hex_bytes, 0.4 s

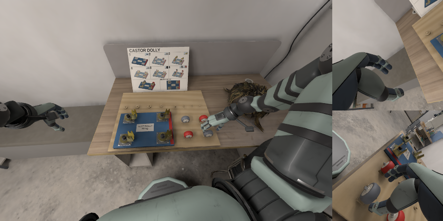R 231 512 274, 0 100 0, -100 0 -5, 61, tips 13 2 104, 20 76 105, 5 76 105, -8 34 55. L -375 343 213, 0 100 0, 39 0 -92, 45, tips 12 -10 105, 19 -68 105, 5 -68 106, -8 -34 55. Base. Camera 594, 0 79 61, 100 0 0

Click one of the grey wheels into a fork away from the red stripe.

8057FD94E8008008007008018648027FF7C58008007C8801800800800800800800800800800712800800800800800800800800800800800800800800800
